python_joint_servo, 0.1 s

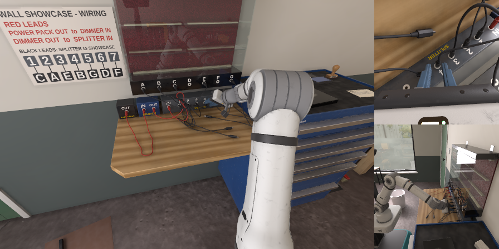R joints 16 29 90 70 41 -57, 761 -60 58, 69 45 -56, -11 84 53, 23. Torso joints 283. Base. Camera 10 140 480, 80 -9 -59, -11 -99 0
arm.servo_j([0.284, 0.510, 1.577, 1.225, 0.724, -1.001])
arm.gripper.move(0.023)
torso.move(0.283)
base.move(0.000, 0.000, 0.000)

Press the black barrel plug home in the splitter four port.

arm.servo_j([0.269, 0.536, 1.554, 1.231, 0.711, -0.998])
